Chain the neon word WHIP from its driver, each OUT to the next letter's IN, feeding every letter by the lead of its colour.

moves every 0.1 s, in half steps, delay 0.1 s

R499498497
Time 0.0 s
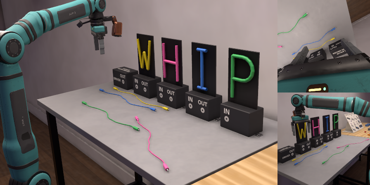C517 R448583701500600500468500595110

E510509
E531528
E554549
E562556
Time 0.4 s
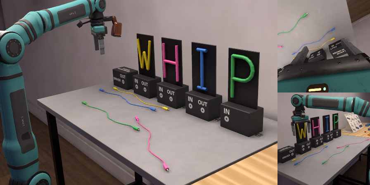C517 R448583701500600500468500595110

E548544
hold
hold
hold
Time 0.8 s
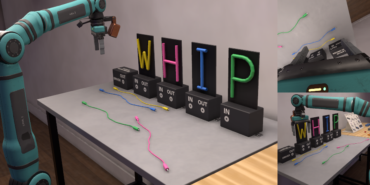C517 R448583701500600500468500595110

hold
hold
hold
R514506484502508494460
R531516466504518489460
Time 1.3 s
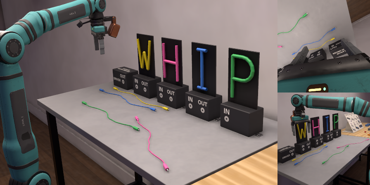C517 R448583701500600500468500595108

R549528447506530481460
R561536437505536476460
R567540432504540474462
R569542428503542474500
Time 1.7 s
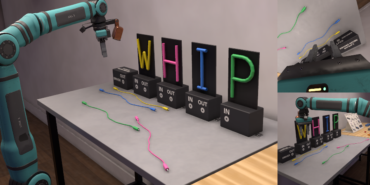C517 R455588694510600502483500599032

R571544427502542472500
R570546425500542472500
R569546425497542472500
R569548425495542472500
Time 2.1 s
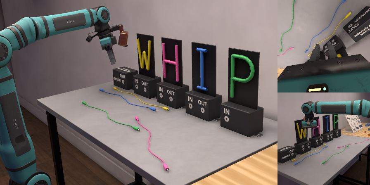C517 R467595682524597499507499600026

R569548423493542473500
R569550422494542473500
R569552421492542473500
R569554422490542474500
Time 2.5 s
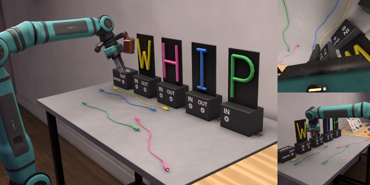C517 R478603670536592489530500595026

R569558423487542475500
R567560422486542476500
R566560421484542477500
R567560419486542478500
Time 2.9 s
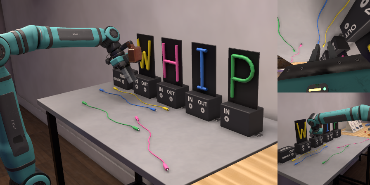C517 R488612659543587476549500587026

R566560417485542481500
R564558419487542485500
R555550429488538489500
R545538442493530493500
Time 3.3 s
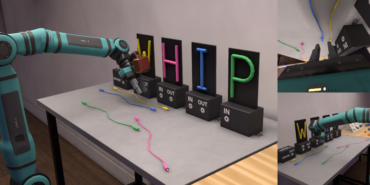C517 R500623645544579457570500571026

R529522461496520496500
R516512476499512499500
hold
hold
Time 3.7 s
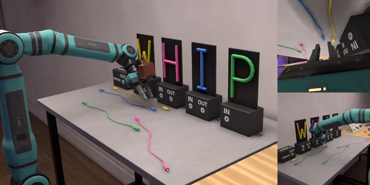C517 R505627639540577451578500563026

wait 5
R497496497
hold
hold
R504512488
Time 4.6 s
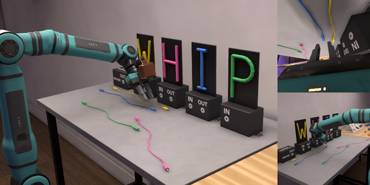C517 R505627638540577450578500562026

R513526477500502500500
R519542469500504500500
R521546471
R516542477
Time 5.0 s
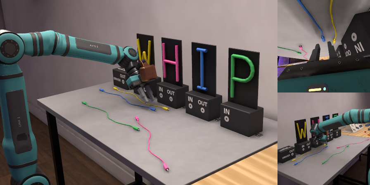C517 R507631636539577450579500562026

R509534485
R505520491
hold
hold
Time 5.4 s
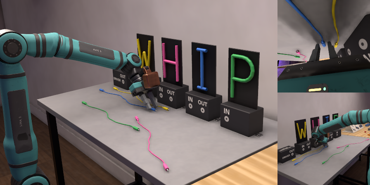C517 R509637633539577449579500561026

R498498499500500497474
hold
hold
R498498499500500500500
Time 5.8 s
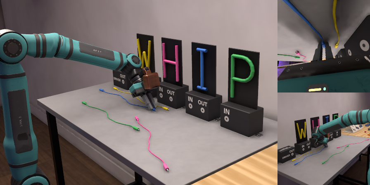C517 R509638633539577449579500561011

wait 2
R500474497500494500500
R501450493500488500500
R505436484500476500500
R511442473500466500500
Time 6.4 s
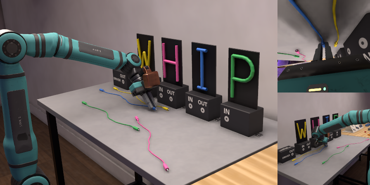C517 R510635633541577450578500563010

R522458466500458500500
R527472460500452500500
R530482456501450499500
R529486453500448497500
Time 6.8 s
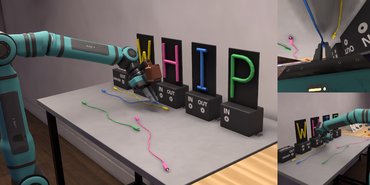C517 R513627628550577460563500578010

R527486455501448497500
R527486456499448498500
R528490457499450498500
R528490456499450498500
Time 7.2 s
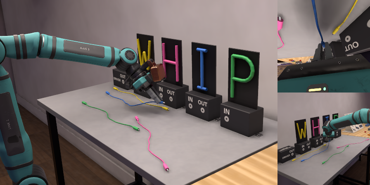C517 R517626622558577474541500591010

R528492455500448500500
R526494456500448500500
R527496457500448500500
R526496457500448498500
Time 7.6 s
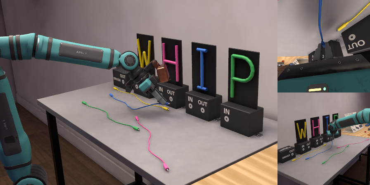C517 R522625614563577494510500600010

R525496455500448498500
R524496457500448498500
R525498459500448498500
R529500467500448498500
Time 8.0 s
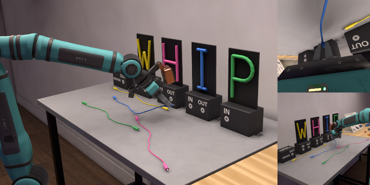C517 R526625608563577510485500599010

R538506481501450498500
R547510497501454498500
R548516514500462500500
R543516522500472500500
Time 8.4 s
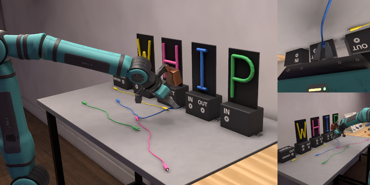C517 R532626603557577529455500589010

R529510521500482500500
R516504515500490500500
hold
hold
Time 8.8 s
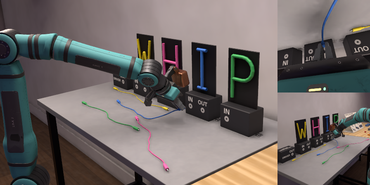C517 R538628606553577536444500583010

hold
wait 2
R510500510500498500500
R521502519500496500500
R526502523
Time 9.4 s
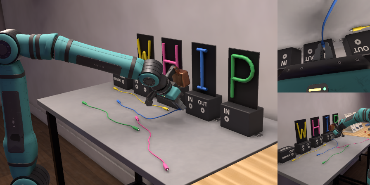C517 R539628606553577537443500582010

R521500519
R513496512
R510496510
R511496508
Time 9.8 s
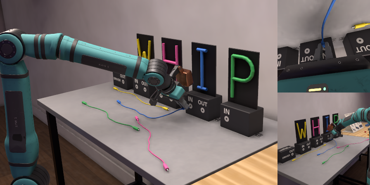C517 R543629610552577537442500581010

R512498511
R513498512
R515498513
R517498514
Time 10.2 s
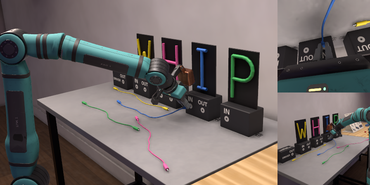C517 R545629611552577537442500581010

R517498514
R512498511501500496500
hold
R507498507
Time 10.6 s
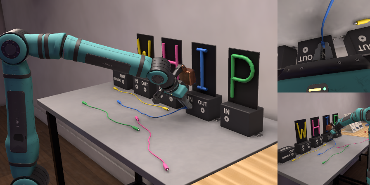C517 R546629611551578537442500581010

R502498504
R499498502
R497498500
R497498500
hold
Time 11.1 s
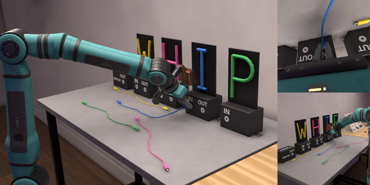C517 R546629611552577537442500581010

hold
hold
hold
R497498500500498500516
hold
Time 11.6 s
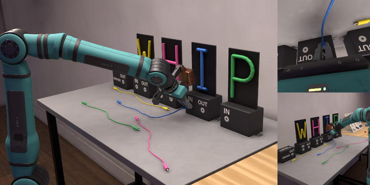C517 R546629611552577537442500581010

R497498500
R499498502500500500500
R487486498500496500503
R469466492500490500500
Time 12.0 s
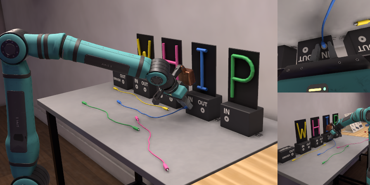C517 R546629611552577538441500581029

R444448496500478500500
R422444511500468500500
R410454533500458500500
R404468551500452500500
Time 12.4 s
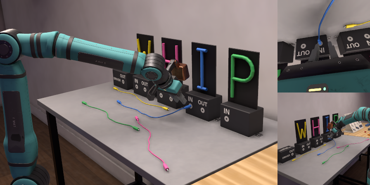C517 R537622611547577544432500573029

R401478565500448500500
R402486573498448501500
R401490575500448503500
R401494576499448503500
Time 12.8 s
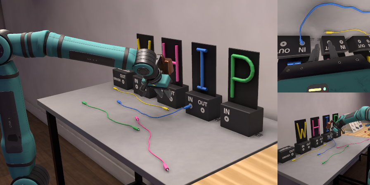C517 R521618621533577554414501551029

R400496576501446502500
R400500575500446500500
R401502573500446500500
R402504572501448502500
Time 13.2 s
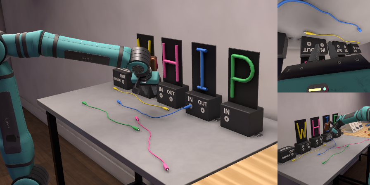C517 R508618632518577561404501528029

R401506572500448502500
R401508572500448502500
R400510571498446502500
R404508569498448502500
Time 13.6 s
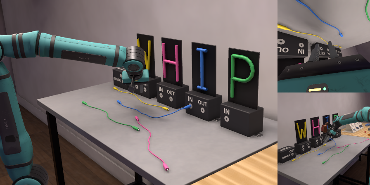C517 R490619645498578563400501496029

R413508561500452500500
R428508549500462500500
R447506535500472500500
R467504522499484502500
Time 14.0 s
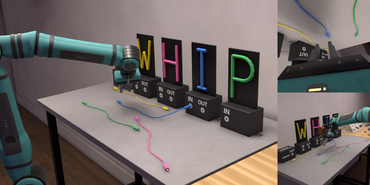C517 R477621655483578560404501471029

hold
R492500504
R497498501500498500500
R497498501
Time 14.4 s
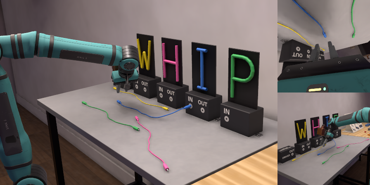C517 R474621657479578559406500466029

hold
hold
hold
R492514510
R486530520502500501500
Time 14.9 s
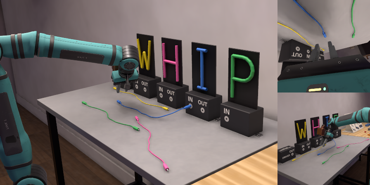C517 R474621657479578559406500466029

R479548533
R477558539
R478560537
R480556531
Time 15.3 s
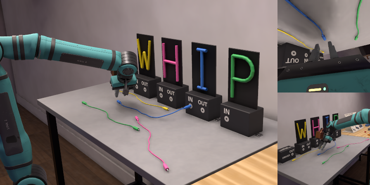C517 R471629662478578559406500465029

R485546522
R491534514
R495520507
R497508503
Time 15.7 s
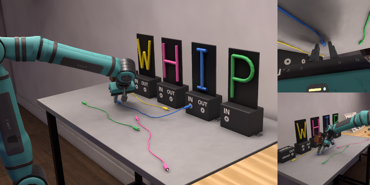C517 R469637666478578559406500465029

hold
R498500499500500500471
hold
hold
